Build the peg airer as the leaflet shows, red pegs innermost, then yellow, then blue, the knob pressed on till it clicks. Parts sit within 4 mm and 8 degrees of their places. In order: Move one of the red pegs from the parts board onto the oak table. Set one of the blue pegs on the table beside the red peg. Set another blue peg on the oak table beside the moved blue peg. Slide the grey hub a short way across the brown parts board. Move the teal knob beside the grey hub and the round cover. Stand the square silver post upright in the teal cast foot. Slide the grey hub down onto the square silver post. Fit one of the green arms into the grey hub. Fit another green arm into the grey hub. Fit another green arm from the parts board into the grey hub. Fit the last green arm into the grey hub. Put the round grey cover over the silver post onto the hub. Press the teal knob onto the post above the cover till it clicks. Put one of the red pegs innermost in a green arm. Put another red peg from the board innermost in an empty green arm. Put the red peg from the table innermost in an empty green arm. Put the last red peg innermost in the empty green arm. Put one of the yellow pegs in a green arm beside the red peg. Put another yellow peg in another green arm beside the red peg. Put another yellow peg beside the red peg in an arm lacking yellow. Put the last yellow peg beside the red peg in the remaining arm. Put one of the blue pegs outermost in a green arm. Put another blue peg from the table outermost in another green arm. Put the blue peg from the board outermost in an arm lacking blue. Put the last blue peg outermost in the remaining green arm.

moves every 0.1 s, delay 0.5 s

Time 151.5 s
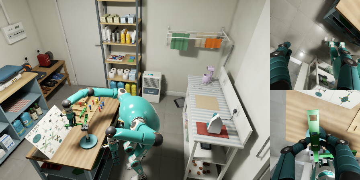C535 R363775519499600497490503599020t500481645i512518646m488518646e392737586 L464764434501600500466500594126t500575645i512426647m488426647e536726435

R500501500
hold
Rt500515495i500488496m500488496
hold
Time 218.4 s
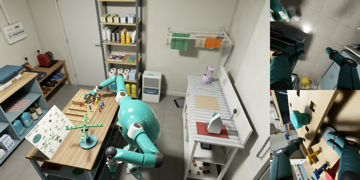C535 R353826670427562470557579524065t500458646i512541647m488541647e458751675 L464786412500600500513500401059t500539645i512463646m488463646e536748412

hold
hold
hold
R502501501
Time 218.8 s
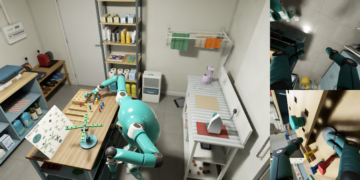C535 R357826674427562470557579524066t500458646i512541647m488541647e462752675 L464786412500600500513500401059t500539645i512463646m488463646e536748412

R502497501
R501494501
R500488500m500504500
R500473500499503499500i500497500m500497500
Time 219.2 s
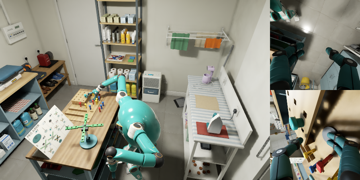C535 R358826675427562470557579524066t500458646i512541647m488541647e463752675 L464786412500600500513500401059t500539645i512463646m488463646e536748412

R501462500497507497500i500494500m500494500
R501473500494516493500m500494500
R500491499492523490500i500496500m500496500
R500502499491526489500e488472489
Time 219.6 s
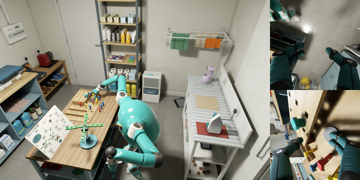C535 R359824675428562470557578524072t500458646i512547647m488548647e464751675 L464786413500600500513500401059t500539645i512463646m488463646e536748412

R501504500491526489500e486475488
R501503501491525489500m500499500e482475486
R501503500491525489500e478475484
R500504500491525489500e477478483
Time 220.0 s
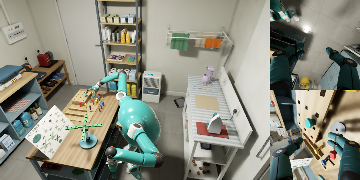C535 R359812675428566479566575509067t500458646i512543647m488543647e466741673 L464786412500600500513500401059t500539645i512463646m488463646e536748412

R500505500491526489500e476482483
R500505501491528488500e476486483
R501503502491529488500
R501503502490530488500
